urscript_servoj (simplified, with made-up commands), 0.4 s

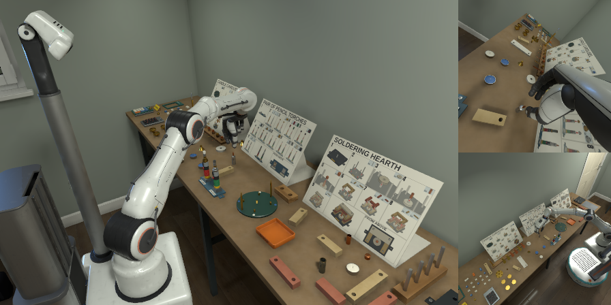R joints -43 49 53 15 68 -83, 550 611 127, 1 1 -100, -7 100 0, 30, tips 22 41 177, 33 92 178, 9 92 178, -14 57 94, -31 55 85. Torso joints 457. Base. Camera 153 -734 827, 24 85 -48, 95 -30 -7
servoj([-0.7442, 0.8513, 0.9166, 0.2634, 1.1817, -1.4456])
rq_move(200)
set_thumb([0.022, 0.041, 0.177])
set_index([0.033, 0.092, 0.178])
set_middle([0.009, 0.092, 0.178])
set_ring([-0.014, 0.057, 0.094])
set_little([-0.031, 0.055, 0.085])
set_torso([0.457])
set_base([0.000, 0.000, 0.0000])

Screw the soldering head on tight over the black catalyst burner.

servoj([-0.7427, 0.8878, 0.9428, 0.3121, 1.1255, -1.4862])
rq_move(199)
set_ring([-0.015, 0.057, 0.094])
set_little([-0.030, 0.055, 0.084])
set_base([0.000, 0.000, -0.0001])
